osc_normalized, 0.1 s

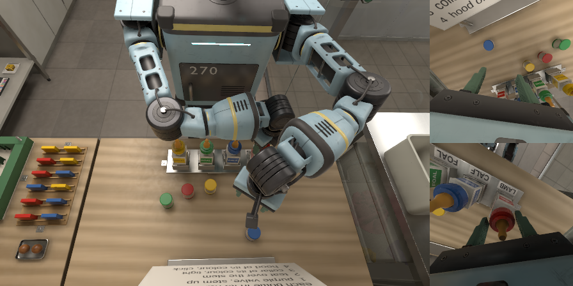R 301 158 150, 0 0 -100, -62 78 0, 58. L 520 79 257, 1 1 -100, -57 -82 -1, 64. Base. Camera 678 -50 863, -48 5 -88, 2 100 4

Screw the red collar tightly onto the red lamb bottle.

[0.000, 0.000, 0.000, -0.001, -0.001, 0.311, -0.05, 0.000, 0.000, 0.000, 0.000, 0.000, 0.000, -0.17, 0.000, 0.000, 0.000]
